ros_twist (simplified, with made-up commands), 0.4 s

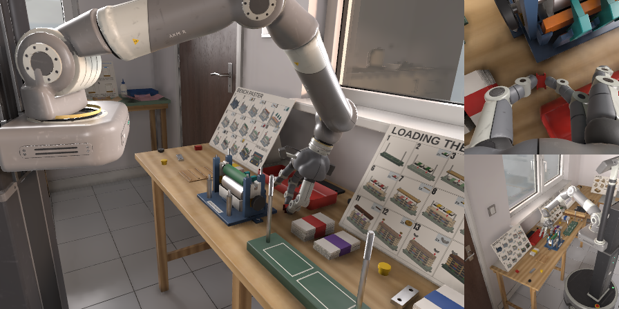R 593 76 25, -33 12 -94, 17 98 7, 13, tips 0 -20 175, 30 108 170, 0 16 177, -30 114 165. Base. Camera 236 -723 463, 21 92 -32, 98 -22 2

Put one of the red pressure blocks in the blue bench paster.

twist: {linear: {x: -0.001, y: -0.003, z: 0.030}, angular: {x: 0.00, y: 0.00, z: 0.00}}
gripper: {position: 0.000}
thumb: {thumb_x: 0.000, thumb_y: 0.000, thumb_z: 0.000}
index: {index_x: 0.000, index_y: -0.005, index_z: 0.003}
middle: {middle_x: 0.000, middle_y: 0.004, middle_z: 0.002}
ring: {ring_x: 0.000, ring_y: -0.025, ring_z: 0.013}
cmd_vel: {linear: {x: 0.000, y: 0.000}, angular: {z: 0.000}}
